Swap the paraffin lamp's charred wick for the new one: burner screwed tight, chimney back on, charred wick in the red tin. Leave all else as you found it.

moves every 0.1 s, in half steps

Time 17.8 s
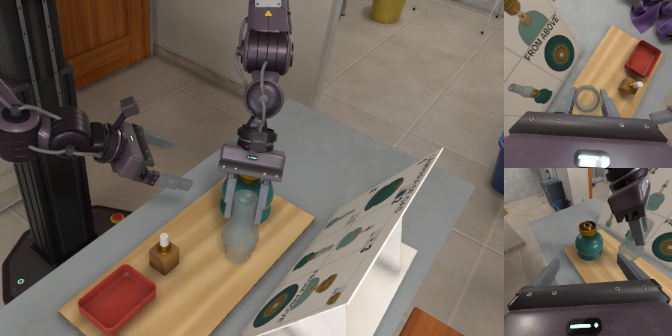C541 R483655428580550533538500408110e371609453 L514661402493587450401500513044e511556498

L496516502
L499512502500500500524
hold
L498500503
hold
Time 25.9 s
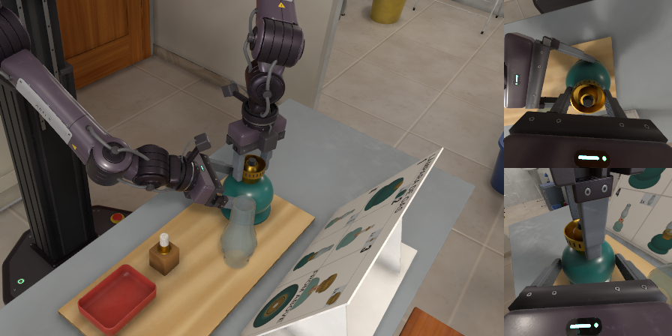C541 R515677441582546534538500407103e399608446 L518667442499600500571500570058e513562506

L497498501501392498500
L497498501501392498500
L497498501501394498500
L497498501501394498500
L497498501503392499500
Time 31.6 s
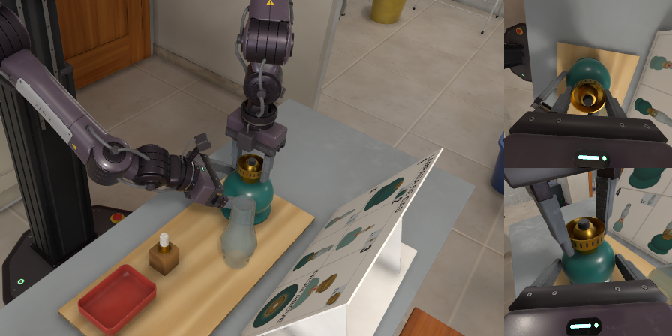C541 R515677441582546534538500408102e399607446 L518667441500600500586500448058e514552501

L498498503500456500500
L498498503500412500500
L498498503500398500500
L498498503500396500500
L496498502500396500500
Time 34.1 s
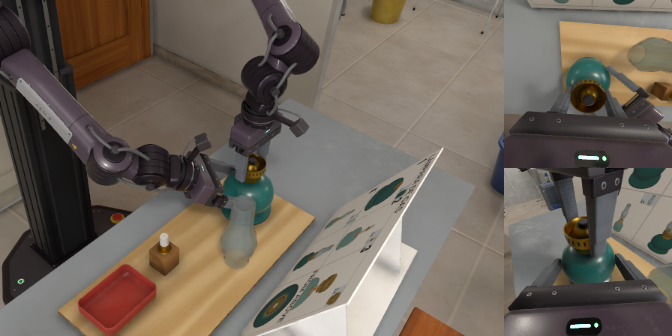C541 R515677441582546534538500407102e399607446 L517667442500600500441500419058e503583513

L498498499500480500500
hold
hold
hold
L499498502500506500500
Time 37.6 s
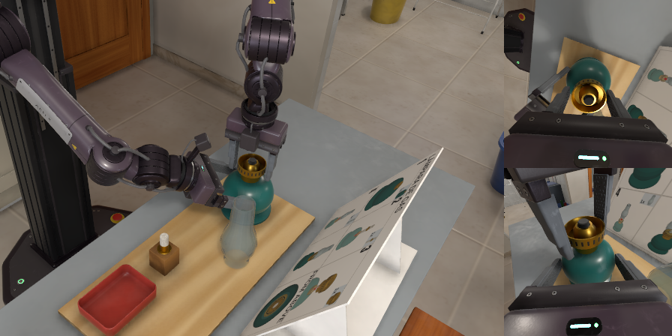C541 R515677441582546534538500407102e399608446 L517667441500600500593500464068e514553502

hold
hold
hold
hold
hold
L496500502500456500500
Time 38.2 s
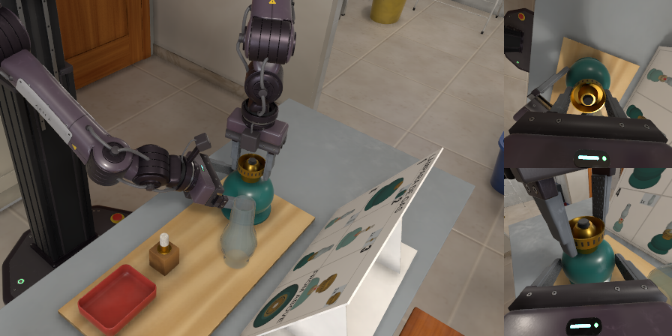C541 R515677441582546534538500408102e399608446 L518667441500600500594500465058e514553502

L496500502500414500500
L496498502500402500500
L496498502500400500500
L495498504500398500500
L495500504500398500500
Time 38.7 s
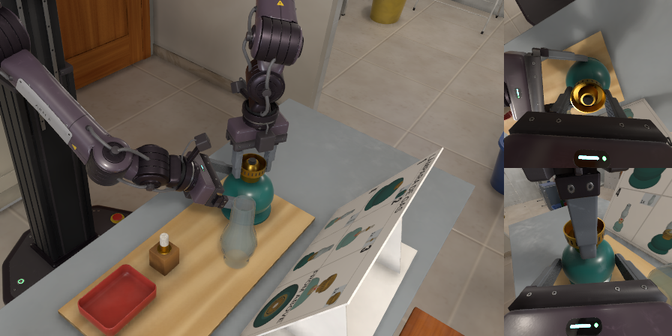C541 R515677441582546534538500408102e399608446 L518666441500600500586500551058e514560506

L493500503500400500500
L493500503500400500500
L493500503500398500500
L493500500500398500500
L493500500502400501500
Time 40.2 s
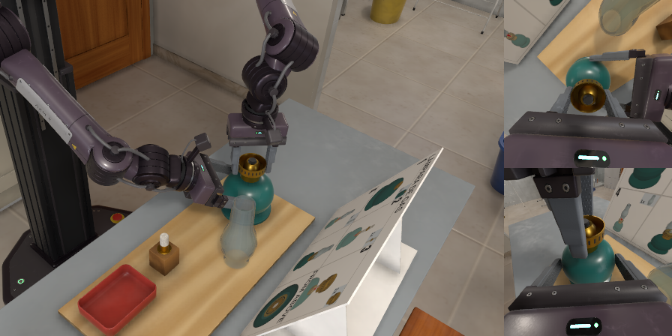C541 R515677440582546534538500407102e399608446 L518666442500600501404500471058e506578512

L498500496498400499500
L498500496498398499500
L498500496498406499510
L498500499500442500500
L498500499500480500500
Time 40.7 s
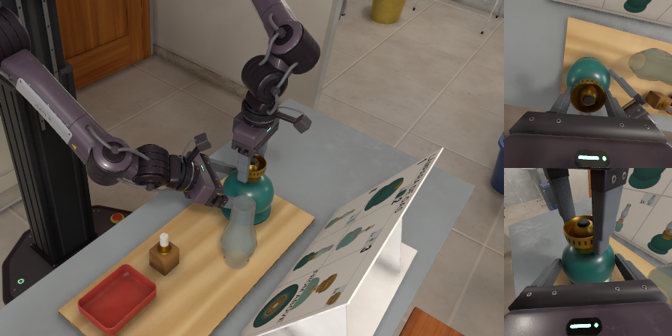C541 R515677440582546534538500407102e399608446 L517666442499600501455500410058e503583513

hold
hold
hold
L499498502500506500500
L499498502500542500500
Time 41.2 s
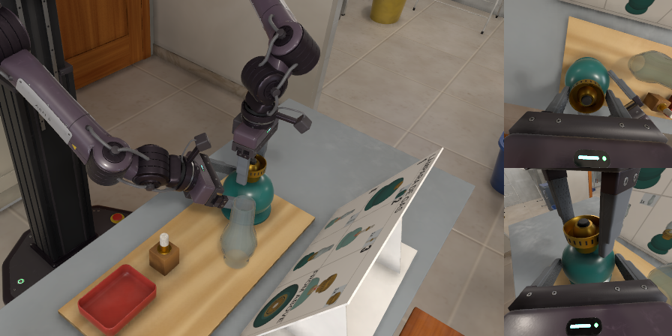C541 R515677440582546534538500407102e399608446 L517666441499600501455500411068e503583513

L499498502498580499500
L499498502498594499500
L499498502500596500500
L498498503500598500500e516474489
L499498502500600500500
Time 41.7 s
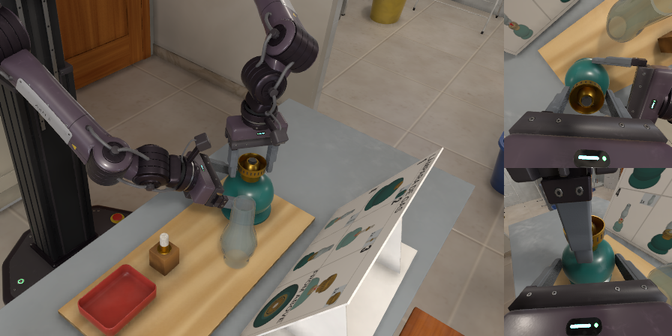C541 R515677440582546534538500407102e399608446 L517666441500600500403500477068e506578512

L499498502500600500500
L499498502500598500500
L499498502500598500500
L499498502500598500500
L499498502500598500500
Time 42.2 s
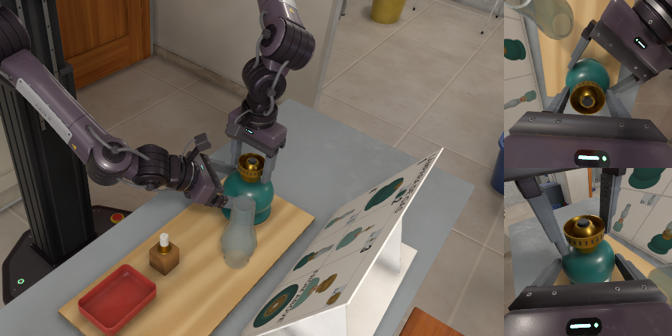C541 R515677440582546534538500407102e399607446 L518666441500600500425500566068e510573511

L499498502500598500500
L499498502500598500500
L499498502500598500500
L499498502500598500500
L496498502499598502500
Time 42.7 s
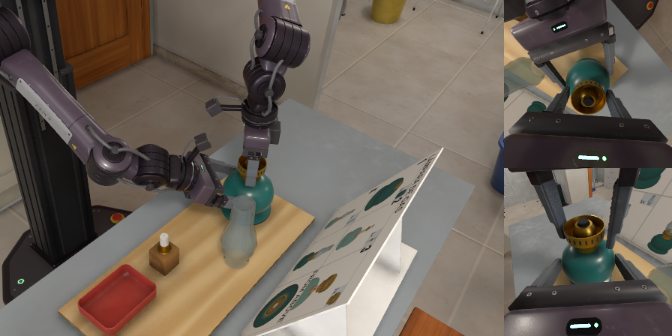C541 R515677440582546534538500407102e399607446 L518666441500600501511499599068e512567509

L496498502499598502500
L499498502500598500500e505472484
L499498502500598500500
L499498502500598500500
L499500502500598500500
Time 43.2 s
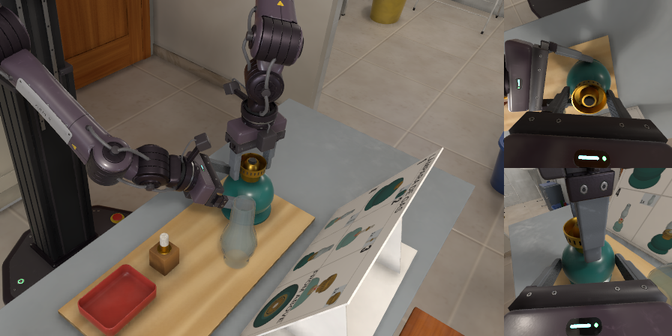C541 R515677441582546534538500407102e399607446 L517666441500600501588500548068e514560505

L499498502499598502500
L499498502499598502500
L499498502500592500500
L499498502500556500500
L499498502498518499500
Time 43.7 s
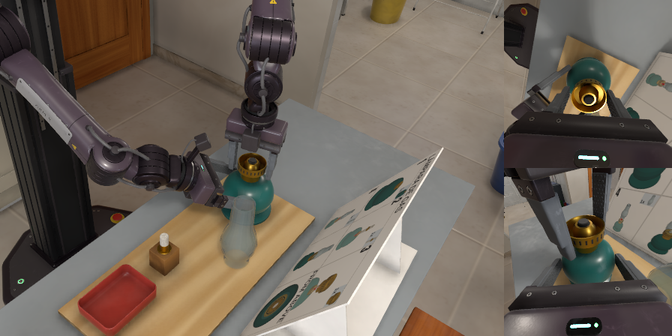C541 R515677441582546534538500407102e399607446 L517666441500600501596500471068e514554502

hold
L501498503500498500477
hold
hold
hold
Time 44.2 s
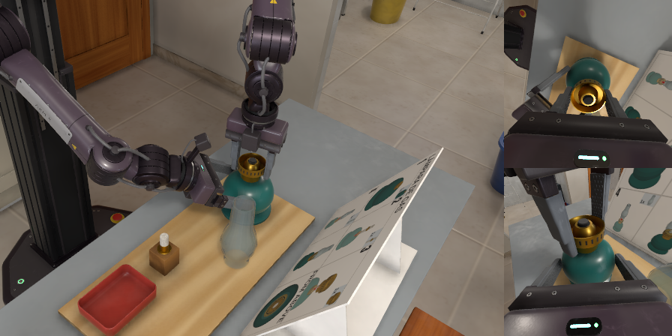C541 R515677441582546534538500407102e399607446 L518666441500600500595500469059e514554502

hold
hold
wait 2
L496500502500458500500
L496500502500416500500
L496500502500402500500
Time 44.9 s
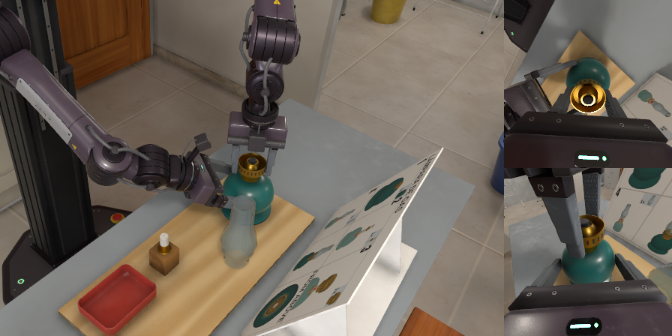C541 R515677441582546534538500407102e399607446 L518666441500600500600500509058e514557504

L496500502500400500500
L495500501500400500500
L493500503500400500500
L493500503500400500500
L493500503500400500500
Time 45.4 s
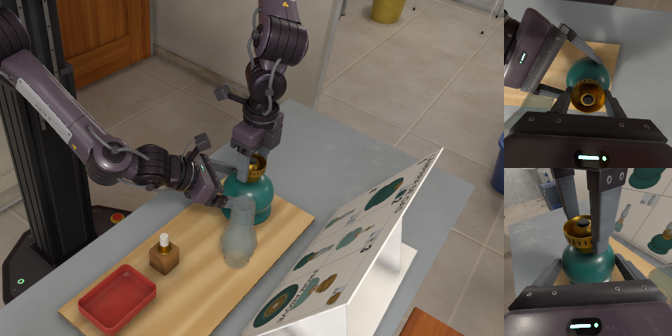C541 R515677441582546534538500408102e399608446 L518666441500600500549500587058e513564508

L493500500500402500500
L493500500500402500500e491518499
L493500500500400500500
L493500500500400500500
L493500500500400500500
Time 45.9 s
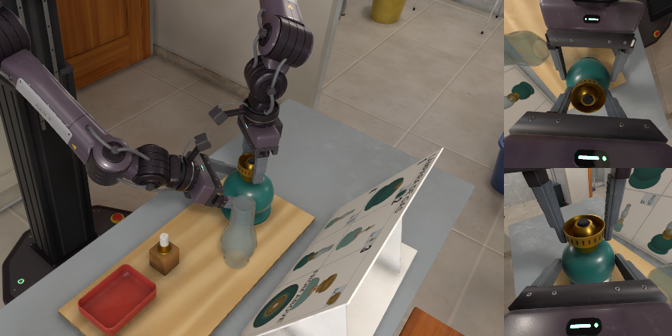C541 R515677440582546534538500408102e399608446 L518666442500600500467500594058e511569510

L494500499500400500500
L494500499500400500500
L494500499500400500500
L494500499500400500500
L495500497500400500500
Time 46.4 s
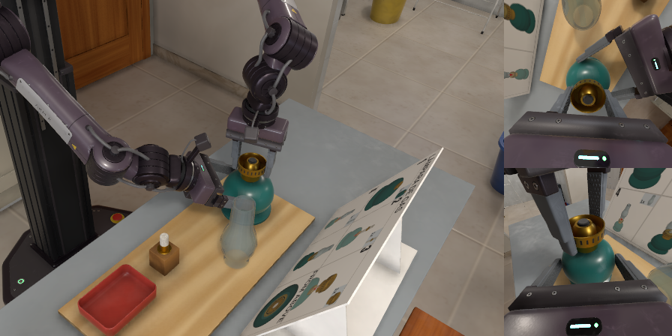C541 R515677440582546534538500407102e399608446 L518666442500600501402500518058e508575512

L495500497500400500500
L495500497498400499500
L495500497498400499500
L497500498498400499500
L497498498498400499500e489512496
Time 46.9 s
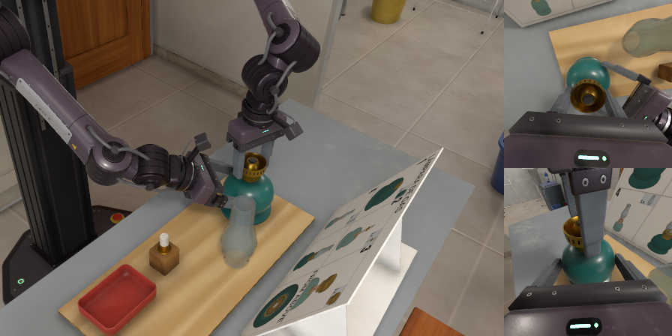C541 R515677440582546534538500407102e399608446 L518666442500600500422500437058e504581513

L497498498500408500500
L498496499500444500500
L498494499498480499500
hold
hold
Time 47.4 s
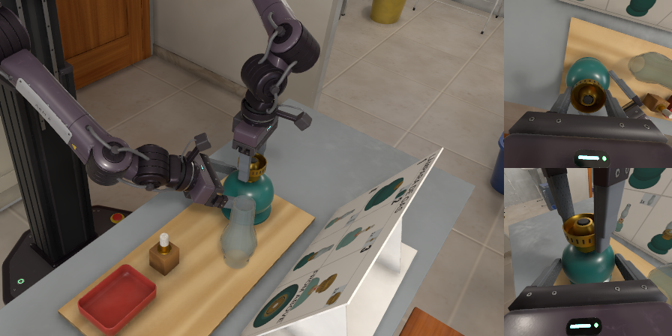C541 R515677440582546534538500407102e399607446 L518666442500600500458500409058e503583513

hold
R499498502
hold
hold
hold
R497498501
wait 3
R499498502500500500510 L498476499
R497496501 L498452499
R486488496 L501440503e537452496
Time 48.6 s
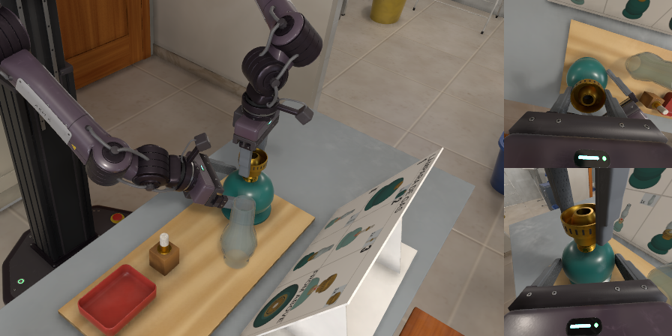C541 R515677440582546534538500408102e399608446 L518662441500600500458500409058e504582514

R473472491500502496490 L507440511e558422500
R468448490508502484460 L528458540e556428524
R473426491513500470460 L543480568e546444548
R482430494512500468460 L557490580e539450560
R494448499511500474500 L558494579e532452556
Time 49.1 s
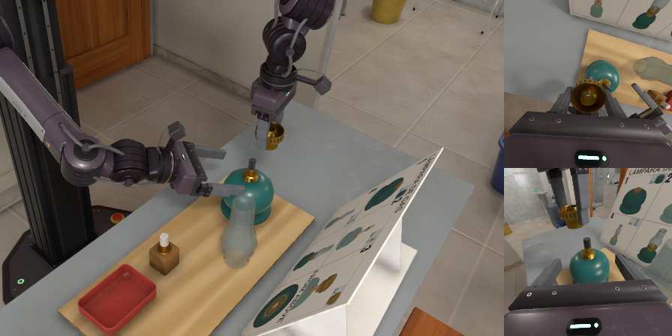C541 R508663438589528536538500407096e391609449 L527651453500600500458500409058e518565524

R500470500508500484460 L546496563e519468542
R500488500501500494463 L531496542e509486528
L513498522
hold
hold
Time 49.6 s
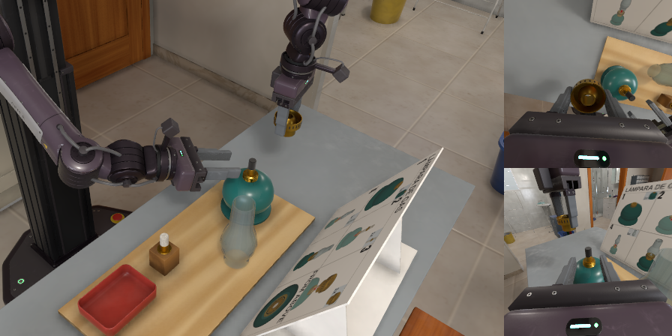C541 R509659438591521537538500407044e391609449 L535651464500600500457500409058e521560532

hold
hold
hold
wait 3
L497496498
hold
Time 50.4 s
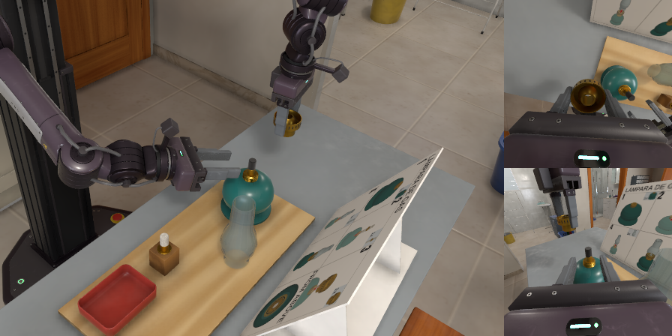C541 R509659438591521537538500407044e391609449 L534651463500600500457500409058e521560532

L497498498
hold
hold
R516502508501500498488
R537506515
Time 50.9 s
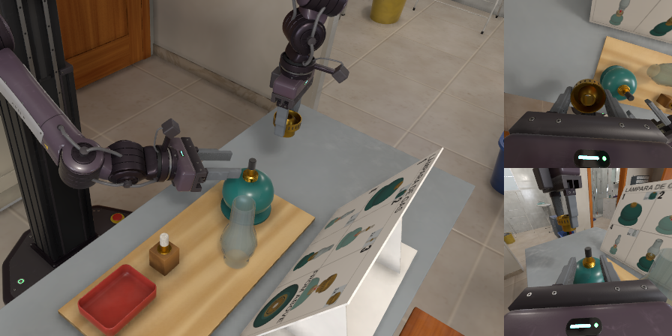C541 R510659439591521537538500407044e392609448 L534651463500600500457500409058e521560532

R545508518500498500500
R542508516
R534506513
R523504512
R512500507
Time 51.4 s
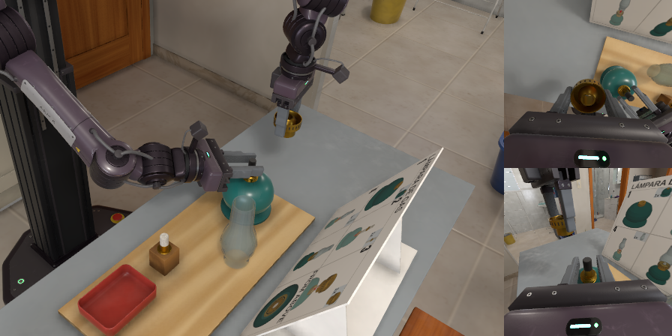C541 R521662443590520538539500408032e402607445 L535651463500600500457500409058e521560532

hold
hold
R496498500500500500478
hold
hold
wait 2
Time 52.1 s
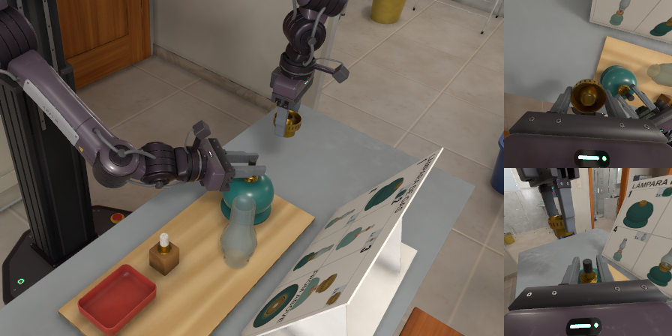C541 R522662443590521538538500408031e403606444 L534651463500600500458500409058e521560532

hold
hold
hold
R496498500500500500494
R496498500500500500504
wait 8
R497498498
R495498497
hold
hold
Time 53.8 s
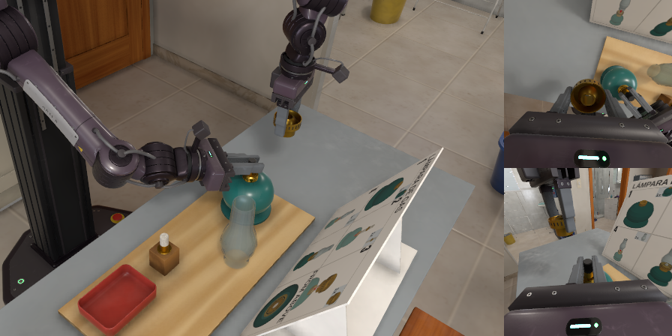C541 R522662443590521538539500408015e403607444 L534651463500600500458500409058e521560532

R495476497
R495452497
R495434497e474506517
R492430493497500501500e473506510
R470454468486494515500
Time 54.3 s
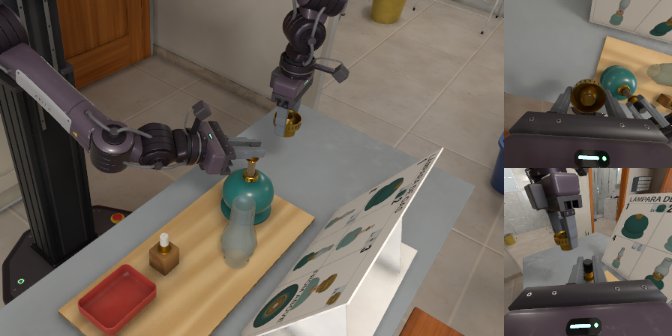C541 R522649442590522537538499408015e396608449 L534651463500600500457500409058e521560532

R444488441475486534500
R428510425468482542500
R422520416464480544500
R420524415463480546500e503488418
R419524414462480547500e513480419
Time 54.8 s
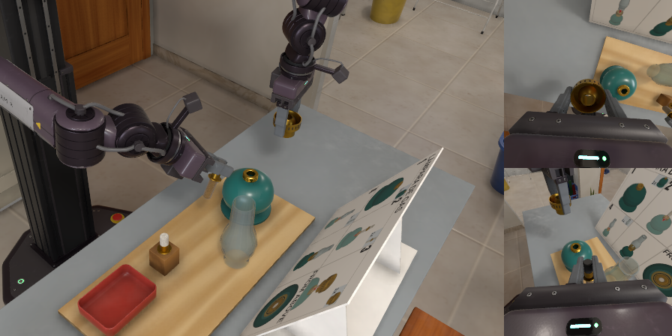C541 R503652422568564536554490417015e389608433 L534651463500600500457500409058e521560532

R418522411462480547500e520474416
R417520409463480550500
R417520409464482548500e526460413
R417520409462480547500e521450406
R419524410462480547500e517432394
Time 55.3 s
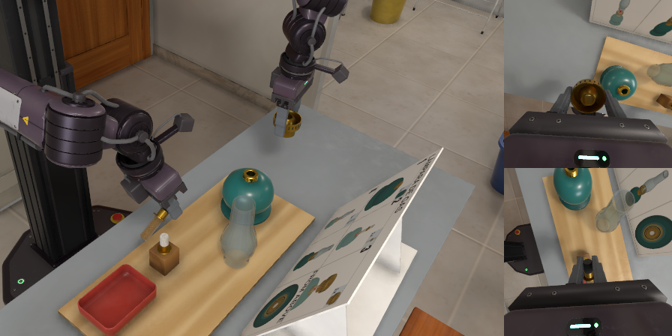C541 R483657399530593519571491430015e393599410 L534651463500600500457500409058e521560532

R420532412466482545500e520422400
R430554426473488537500e519448444
R452572448480492525500
R475568476487494513500
R491550495
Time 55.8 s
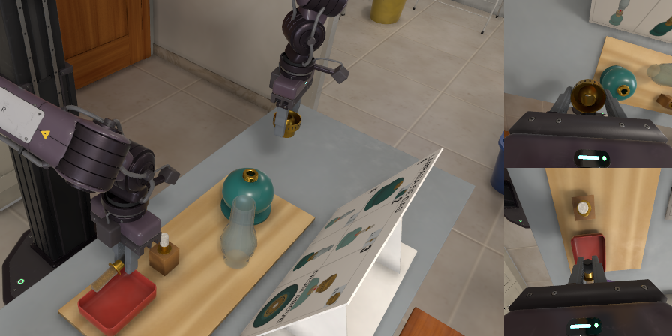C541 R466672380496600495581500441015e396589397 L534651463500600500457500409058e521560532

R496526502
R498508503
hold
hold
hold
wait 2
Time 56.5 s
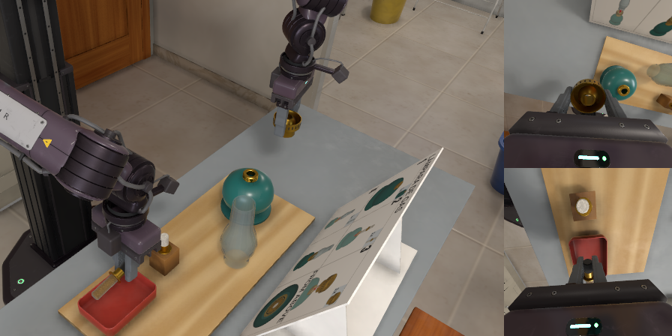C541 R466677380496600494581500442015e396589398 L534651463500600500458500409058e521560532

R500498504
R501498505
hold
hold
hold
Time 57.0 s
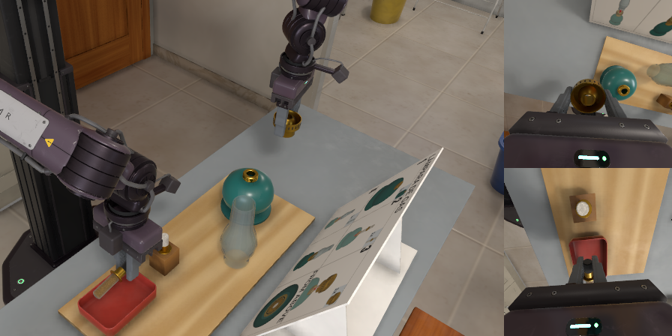C541 R466677380496600494581500442015e396589398 L534651463500600500457500409058e521560532

R501514503499498502500
R503532502
R503540502
R502540501
R499534502
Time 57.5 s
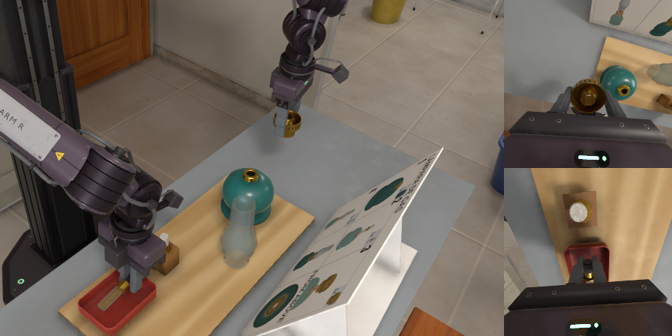C541 R468687380495600494582501442015e400590400 L534651463500600500457500409058e521560532

R497524501498500499513
R497512501
hold
hold
hold
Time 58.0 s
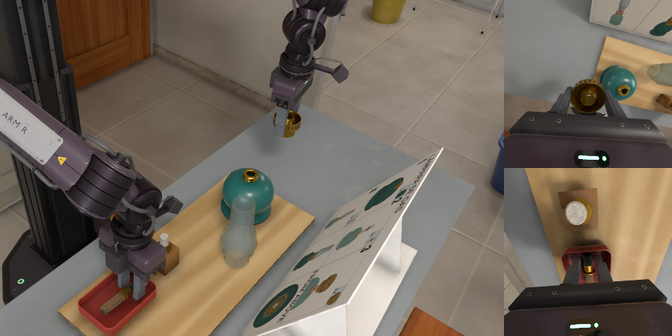C541 R468690380495600493582500443028e401590401 L534651463500600500458500409058e521560532

hold
hold
hold
hold
R496476502
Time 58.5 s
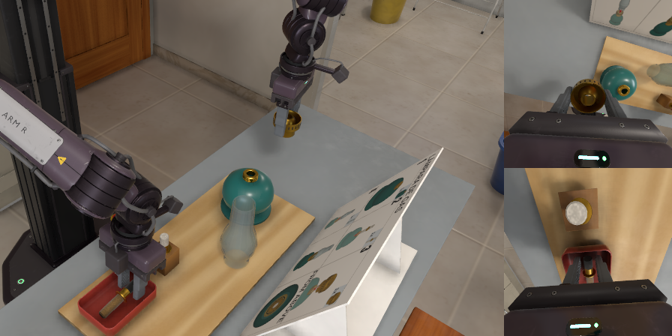C541 R467689380495600493582500443028e401590401 L534651463500600500457500409058e521560532

R498452503502502497512
R502438513511510486500
R507434527524522472500
R510444541537536457500
R513458548547544444500
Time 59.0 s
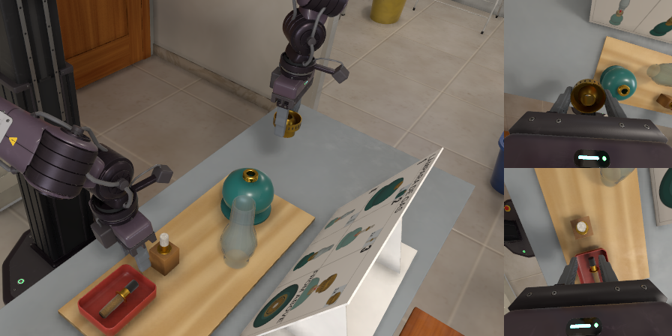C541 R470673387522597513567494426040e386592399 L534651463500600500457500409058e521560532

R516466547549546438500
R517468542545544441500
R512474531536534456500
R508482519523524469500
R506492510513512482500
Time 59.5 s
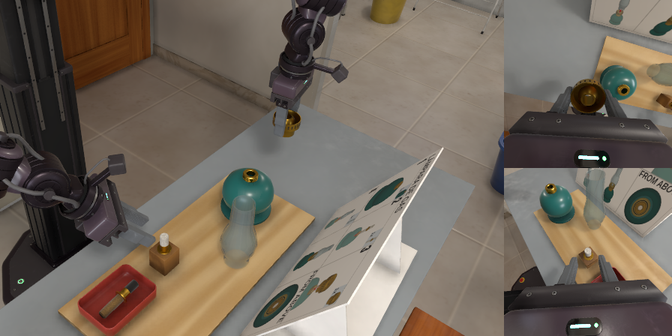C541 R473667396564572527539500408040e364598410 L534651463500600500458500409058e521560532

hold
hold
hold
hold
hold
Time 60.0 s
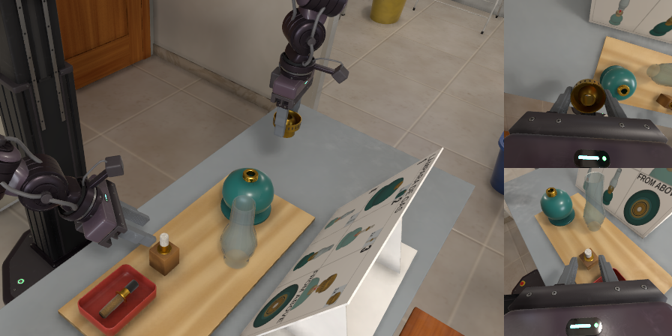C541 R473667396565571527538500408040e364598410 L534651463500600500457500409058e521560532

hold
hold
R512514507500502500492
R525528513
R529532515
R528530512
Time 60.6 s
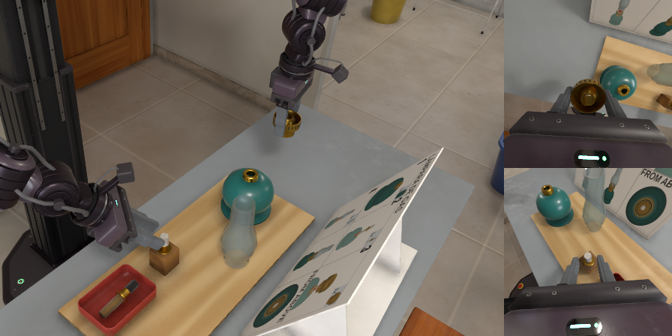C541 R477671397566571527538500407034e369600412 L534651463500600500458500409058e521560532

R523528512
R518520509
R509508505
hold
hold
R496500502500500500478
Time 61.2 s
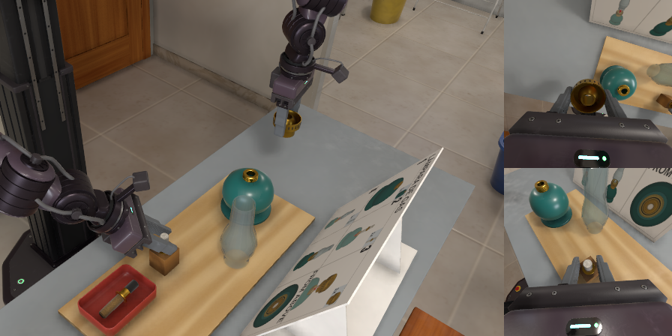C541 R482677399565571527538500407032e374601412 L534651463500600500457500409058e521560532

hold
hold
hold
hold
hold
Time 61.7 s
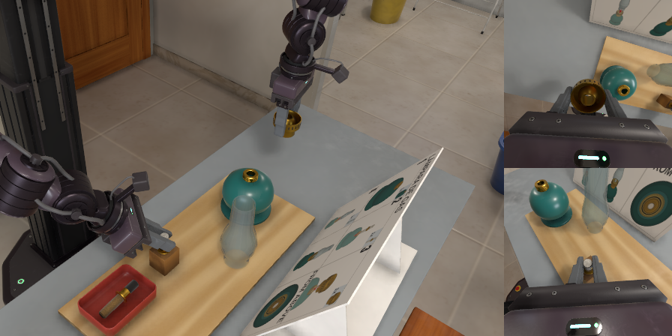C541 R482677399565571527538500407015e374601413 L534651463500600500457500409058e521560532

hold
R497498501500500500494
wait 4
R499474502
R499450502
R500438504
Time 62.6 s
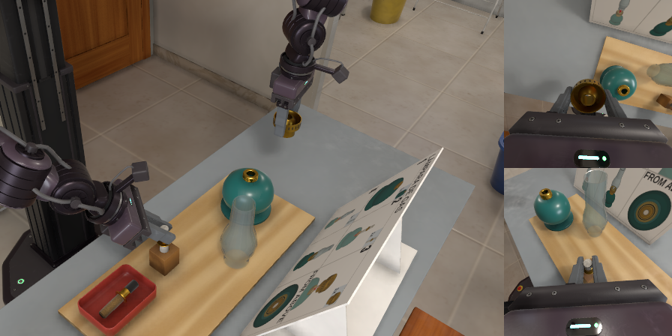C541 R482670399565571527538500407015e372600412 L534651463500600500457500409058e521560532

R507432511
R522428529
R541426548e519508511
R555434563
R562446572
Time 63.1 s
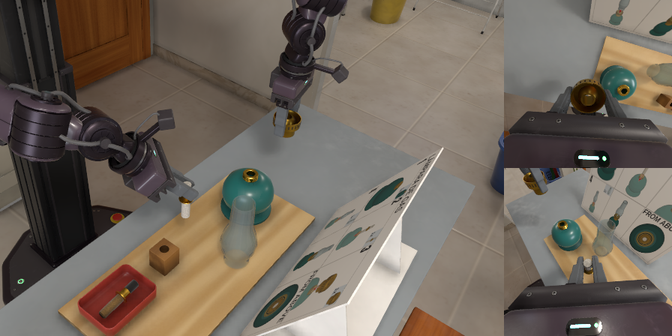C541 R493651411565571527538500407015e374601413 L534651463500600500458500409058e521560532

R565466578
R569484583
R572492583
R570494581
R565496578
